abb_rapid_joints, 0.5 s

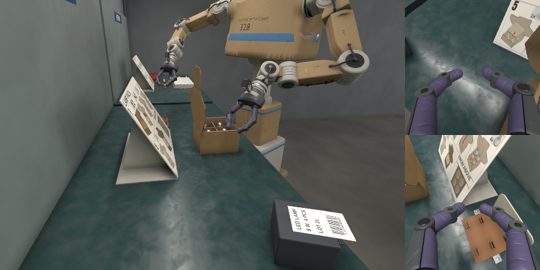R joints 36 73 -72 115 -7 -13 155, 428 -282 210, 65 49 -59, 60 -80 1, 22, tips 0 -20 146, 0 19 146. L joints 25 36 -57 103 10 -64 148, 500 249 156, 75 6 -66, 8 -100 0, 30, tips 0 24 146, 0 -23 146. Torso joints 647. Base. Camera 1053 700 422, -62 -68 -39, -75 67 2
T_ROB_R: MoveAbsJ [35.8,73.1,-71.6,115.2,-7.3,-12.5,155.5], vmax, fine, tool0;
T_ROB_R: g_MoveTo 21.8;
T_ROB_R: Set_thumb [0.0,-19.6,145.9];
T_ROB_R: Set_index [0.0,18.8,146.4];
T_ROB_L: MoveAbsJ [24.6,35.7,-57.0,103.0,10.0,-63.7,147.9], vmax, fine, tool0;
T_ROB_L: g_MoveTo 29.7;
T_ROB_L: Set_thumb [0.0,23.8,146.1];
T_ROB_L: Set_index [0.0,-22.6,146.4];
Set_torso [647.2];
Set_base [0.0,0.0,0.0];

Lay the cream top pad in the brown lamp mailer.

T_ROB_R: MoveAbsJ [51.4,67.9,-70.8,81.7,-35.5,21.0,140.1], vmax, fine, tool0;
T_ROB_R: g_MoveTo 21.7;
T_ROB_R: Set_thumb [0.0,-19.5,145.7];
T_ROB_R: Set_index [0.0,18.9,146.3];
T_ROB_L: Set_thumb [0.0,23.9,146.2];
T_ROB_L: Set_index [0.0,-22.7,146.3];
